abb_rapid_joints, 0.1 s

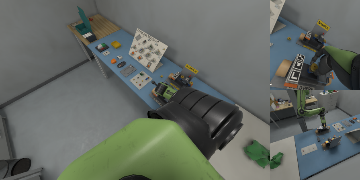R joints -29 41 119 -100 112, 250 -428 134, 0 -2 -100, -8 -100 2, 0, tips 1 37 124, 29 59 125, 7 45 70, -10 42 62. Torso joints 872. Base. Camera 105 -36 809, 40 -26 -88, -54 -84 0
MoveAbsJ [-28.6,41.0,119.5,-100.1,111.8], vmax, fine, tool0;
g_MoveTo 0.4;
Set_thumb [0.6,36.7,124.2];
Set_index [28.5,59.5,125.4];
Set_middle [6.6,44.7,69.8];
Set_ring [-10.1,42.2,62.4];
Set_torso [872.4];
Set_base [0.0,0.0,0.0];

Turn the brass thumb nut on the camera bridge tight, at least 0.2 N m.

g_MoveTo 0.0;
Set_thumb [13.7,45.2,123.2];
Set_index [23.4,48.1,121.6];
Set_middle [6.6,44.7,69.1];
Set_ring [-10.1,42.2,62.5];
